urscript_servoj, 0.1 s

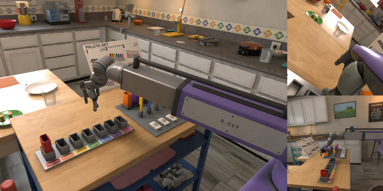R joints -20 95 171 -13 -60 21, 769 245 134, 0 -1 -100, 100 3 0, 38, tips 15 9 122, 15 86 123, 6 36 86, -9 31 78, -18 32 70. Torso joints 636. Base. Camera 25 564 589, 69 -57 -46, -62 -78 4
servoj([-0.3557, 1.6615, 0.171, -0.2250, -1.0538, 0.3699])
rq_move(152)
set_thumb([0.015, 0.009, 0.122])
set_index([0.015, 0.086, 0.123])
set_middle([0.006, 0.036, 0.086])
set_ring([-0.009, 0.031, 0.078])
set_little([-0.018, 0.032, 0.070])
set_torso([0.636])
set_base([0.000, 0.000, 0.0000])

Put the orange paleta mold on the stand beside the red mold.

servoj([-0.2646, 1.6629, 0.169, -0.1639, -1.0387, 0.2682])
set_thumb([0.015, 0.008, 0.122])
